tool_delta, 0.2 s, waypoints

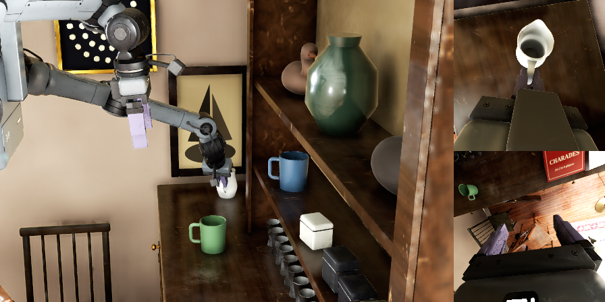R -170 362 1212, 8 99 9, 3 8 -100, 94. L -18 797 2055, 16 81 56, 96 0 -27, 12. Base. Camera 873, 0 31 95, 100 0 0

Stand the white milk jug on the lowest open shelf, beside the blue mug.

R500500500 L508495480498500502488
